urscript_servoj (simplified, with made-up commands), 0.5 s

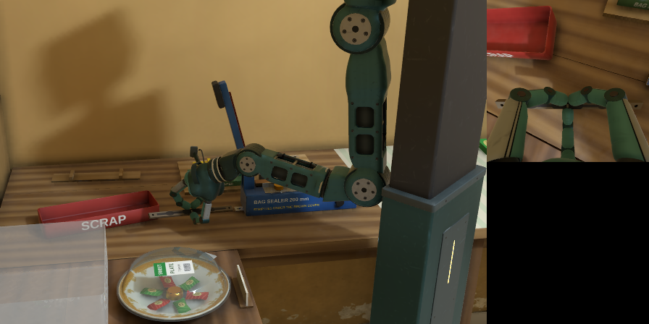R joints -22 -13 113 5 -35 153, 451 122 50, 51 -3 -86, -68 -63 -38, 11, tips 0 -9 134, 9 5 133, -19 11 137. Torso joints 695. Base. Camera -640 1194 834, 60 -70 -39, -76 -65 1
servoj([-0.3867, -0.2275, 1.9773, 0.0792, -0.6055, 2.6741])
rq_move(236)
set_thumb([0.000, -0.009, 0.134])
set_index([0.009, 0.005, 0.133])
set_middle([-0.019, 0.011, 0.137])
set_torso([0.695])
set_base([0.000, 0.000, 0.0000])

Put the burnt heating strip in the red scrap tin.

servoj([-0.3877, -0.1540, 1.9295, 0.0810, -0.6410, 2.6941])
rq_move(255)
set_thumb([0.000, -0.005, 0.131])
set_index([0.002, 0.001, 0.127])
set_middle([-0.005, 0.002, 0.128])
set_torso([0.696])
set_base([0.000, 0.000, -0.0002])
